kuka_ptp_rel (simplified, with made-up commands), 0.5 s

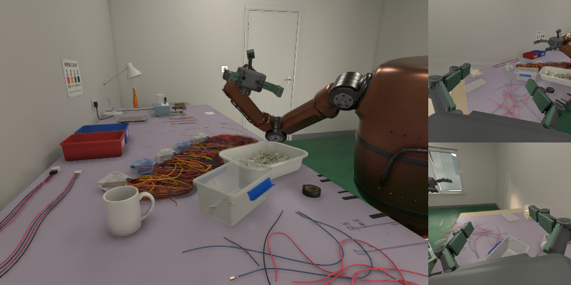R joints -23 46 67 122 -55 61 -56, 383 -462 333, 87 49 -7, 49 -82 29, 138. L joints 42 45 5 112 -74 63 -50, 552 104 361, 31 -95 -7, -89 -27 -38, 138. Torso joints 274. Camera 1030 -198 373, -81 -50 -29, -52 85 -1

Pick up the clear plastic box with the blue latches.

R: PTP_REL {A1 2.90, A2 1.25, A3 -1.28, A4 -1.12, A5 -3.24, A6 1.61, A7 2.86}
L: PTP_REL {A1 -0.20, A2 2.73, A3 -3.85, A4 -2.19, A5 3.02, A6 -3.38, A7 -2.42}
SET_torso({t1 44.5})
